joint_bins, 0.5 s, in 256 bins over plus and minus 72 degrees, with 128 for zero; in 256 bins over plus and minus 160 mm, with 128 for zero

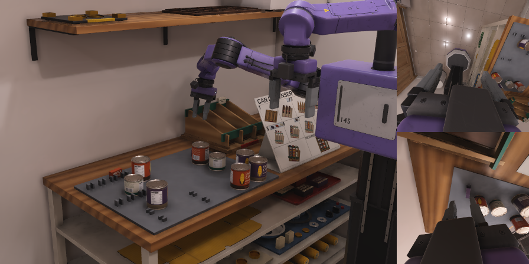R joints 116 34 -88 99 107 -90 49, 128 -705 1047, 17 -4 -98, -43 90 -11, 34. L joints 152 -8 38 68 21 -103 71, 489 -16 1288, 0 0 -100, 0 -100 0, 94. Torso joints 839. Base. Camera 1445 635 1599, -66 -68 -31, -72 70 1

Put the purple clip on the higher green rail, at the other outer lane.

121 132 147 125 129 139 141 92 128 128 128 129 128 128 128 255 128 128 128 128
